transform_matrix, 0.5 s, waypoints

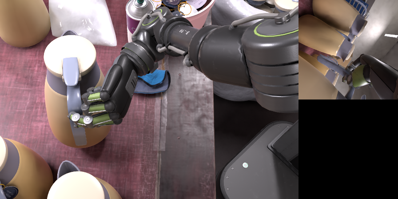R 499 -400 252, 85 -46 -24, 51 85 16, 3, tips 17 39 113, 25 61 112, 5 56 113, -12 48 56, -25 45 51. Camera 576 -144 845, -29 -30 -91, -74 67 2
matrix: -0.132 0.506 0.852 0.499 0.256 0.848 -0.464 -0.400 -0.958 0.156 -0.242 0.252; gripper: 0.003; thumb: 0.017 0.039 0.113; index: 0.025 0.061 0.112; middle: 0.005 0.056 0.113; ring: -0.012 0.048 0.056; little: -0.025 0.045 0.051

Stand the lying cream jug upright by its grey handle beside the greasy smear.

matrix: -0.211 0.497 0.842 0.498 0.237 0.861 -0.449 -0.389 -0.948 0.105 -0.299 0.222; gripper: 0.000; thumb: 0.014 0.077 0.089; index: 0.022 0.039 0.103; middle: 0.005 0.047 0.108; ring: -0.012 0.048 0.055
